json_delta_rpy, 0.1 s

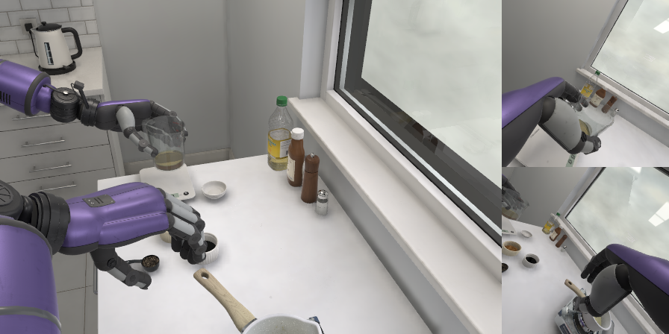R 636 -46 323, 33 5 -94, 85 42 32, 62, tips 26 38 218, 36 126 219, 7 126 219, -22 127 213, -48 131 192. L 715 598 205, 55 -71 -44, -79 -61 -2, 102, tips 26 -18 218, 37 -146 220, 7 -147 219, -22 -142 212, -48 -144 191. Camera 633 -674 934, 23 80 -55, 96 -27 0

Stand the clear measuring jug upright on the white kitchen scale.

{"left": {"position": {"x": -1.9, "y": 5.1, "z": -2.8}, "rotation": {"roll": 0.2, "pitch": -0.3, "yaw": 1.2}, "grip": 0.52}}
